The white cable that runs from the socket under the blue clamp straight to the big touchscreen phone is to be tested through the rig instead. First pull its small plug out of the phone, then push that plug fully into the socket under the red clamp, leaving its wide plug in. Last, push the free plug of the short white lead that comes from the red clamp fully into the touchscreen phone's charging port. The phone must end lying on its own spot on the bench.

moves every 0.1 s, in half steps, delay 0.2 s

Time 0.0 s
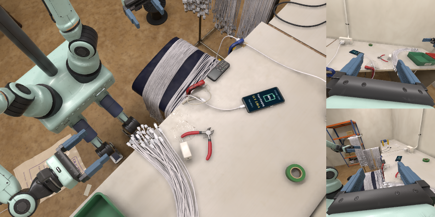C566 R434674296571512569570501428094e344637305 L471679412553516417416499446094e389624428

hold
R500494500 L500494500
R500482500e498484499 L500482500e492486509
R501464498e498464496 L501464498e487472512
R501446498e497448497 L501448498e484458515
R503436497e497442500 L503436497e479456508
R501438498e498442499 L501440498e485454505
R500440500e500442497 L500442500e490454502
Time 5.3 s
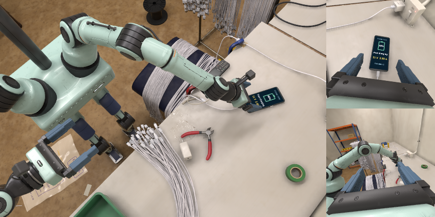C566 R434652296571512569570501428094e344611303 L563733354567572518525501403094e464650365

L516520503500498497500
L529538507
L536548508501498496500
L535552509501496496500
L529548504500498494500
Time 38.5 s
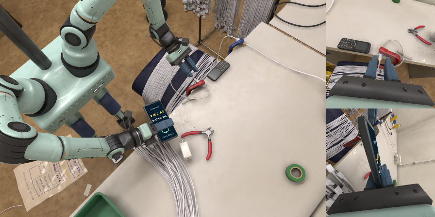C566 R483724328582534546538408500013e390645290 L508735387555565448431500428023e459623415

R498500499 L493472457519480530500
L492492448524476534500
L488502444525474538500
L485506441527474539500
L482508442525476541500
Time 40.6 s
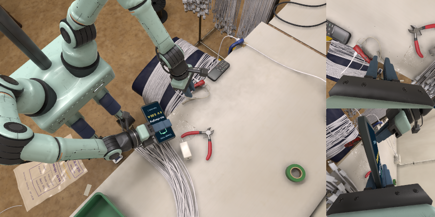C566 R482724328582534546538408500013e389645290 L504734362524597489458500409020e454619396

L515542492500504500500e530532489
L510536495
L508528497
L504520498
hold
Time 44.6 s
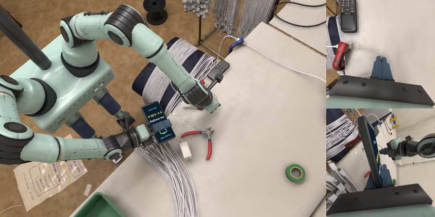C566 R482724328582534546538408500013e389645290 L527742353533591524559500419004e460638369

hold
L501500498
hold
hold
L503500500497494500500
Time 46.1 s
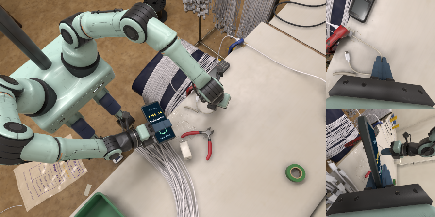C566 R482724328582534546538408500013e389645290 L532742353521596520589490455004e468645377

L513502501480466498500e515506532
L511504499483472498500e512506529
L508500499486478498500e509504524
hold
hold
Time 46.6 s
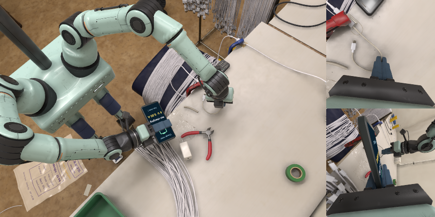C566 R482724328582534546538408500013e389645290 L535743353519598511597484481004e472646384

hold
L500500500500500500500
hold
L494500498502508501500
L488500495503518500500
L479498490506534500500
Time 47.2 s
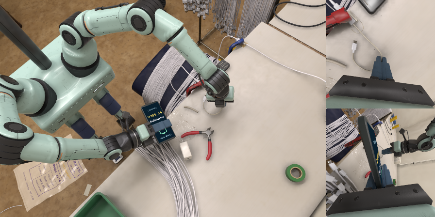C566 R482724328582534546538408500013e389645290 L535743353518598510597483485004e472647386

L474498488508546499500
L468498488510554501500
L467498487510558501500
L468498491510558501500
L468498494510560501500
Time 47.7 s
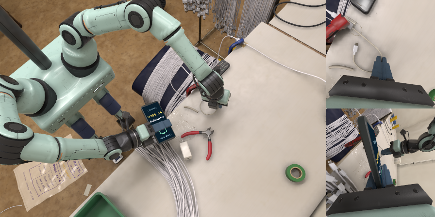C566 R482724328582534546538408500013e389645290 L531743352521597509590485459004e471644386

L469498496509560502500
L467498498509560502500
L469500499507558501500
L470500498507554501500
L476500500506542502500
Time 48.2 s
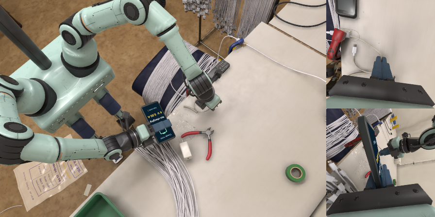C566 R482724328582534546538408500013e389645290 L524742350523597506563490423004e469639389

L483500498504530501500
L490500499502518501500
L497500497500508500500
hold
hold
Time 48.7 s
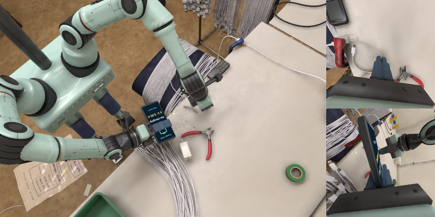C566 R482724328582534546538408500013e389645290 L519742350524597503536494407004e468636392

hold
L506500500498492499500
L510500501498480499500
L520500502496464499500
L528502501493450499500
L533502502491442498500
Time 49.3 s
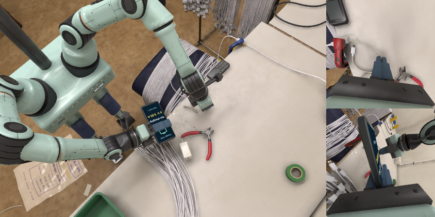C566 R482724328582534546538408500013e389645290 L520742350524597503542493410004e468637391

L536502502491438498500
L534502503492436501500
L534504503490436499500
L533506508487438499500
L532506512486438498500
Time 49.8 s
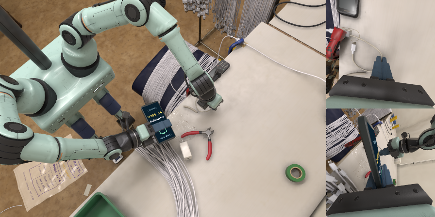C566 R482724328582534546538408500013e389645290 L526743351522597507574488434004e470641388

L531508514483438498500
L529508515482438500500
L529510515480440498500
L528512517479440500500e515520519
L525514517479440500500e516520522
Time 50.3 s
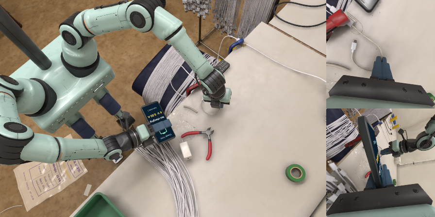C566 R482724328582534546538408500013e389645290 L534744353519598506597482483004e473646388

L522514517479444503500
L515514513485454502500
L509512511487468502500
L503506505493482502500
L502502504
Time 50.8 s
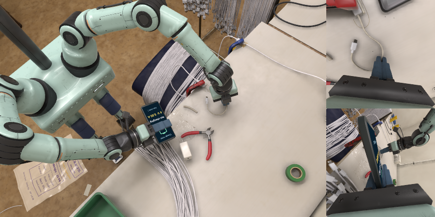C566 R482724328582534546538408500013e389645290 L539747356517599499596483523004e475650391

hold
hold
L500500500500500500524
hold
hold
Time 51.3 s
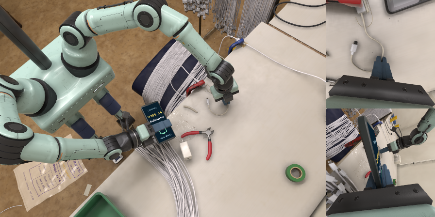C566 R482724328582534546538408500013e389645290 L539748357517599497594485531004e476650392

hold
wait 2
L500492500
L500482500
L498468499
L496458499503502500500
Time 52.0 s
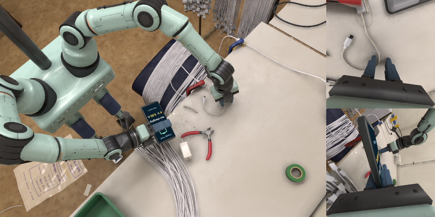C566 R482724328582534546538408500013e389645290 L539748357517599497594485531028e476650392

L487456499510510501500
L477460501517520502500
L462474504527532505500
L455482506534540506500
L447490506540544509500
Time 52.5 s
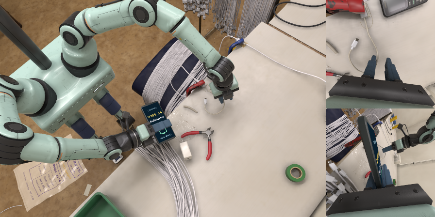C566 R482724328582534546538408500013e389645290 L537740357516599501595484526028e473645392

L445490505542546507500
L445490505543548508500
L445488505543548508500
L449490503542546507500
L454490505537542506500
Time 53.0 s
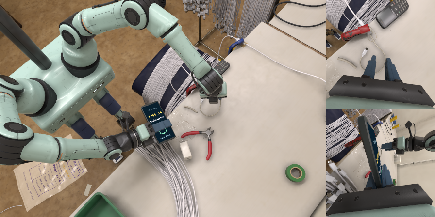C566 R482724328582534546538408500013e389645290 L525736358516595527598488484028e468640384

L463492502530534505500
L475494502521522503500
L486498501511512502500
hold
hold
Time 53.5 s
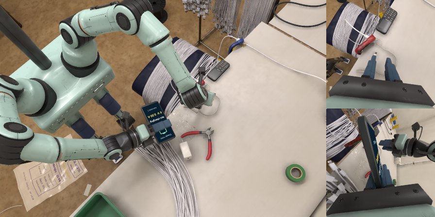C566 R482724328582534546538408500013e389645290 L517734359522588543591498458028e465638379

hold
L496506505505502497497
L491516508510504495500
L485530514517506493500
L483538517519508490500
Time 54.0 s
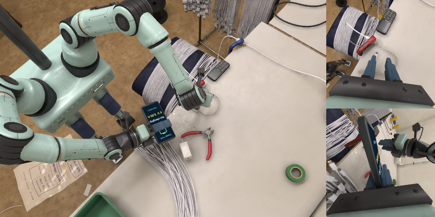C566 R482724328582534546538408500013e389645290 L516735360523586546590500456025e465638378

L487538518517508493500
L495532514510506495500
L502526515
L505524512501500498500
L505524512
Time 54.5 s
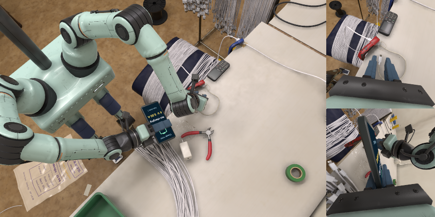C566 R482724328582534546538408500013e389645290 L513742363529579553587500451025e464642373

L505522510
L505518510
L505514507
hold
hold
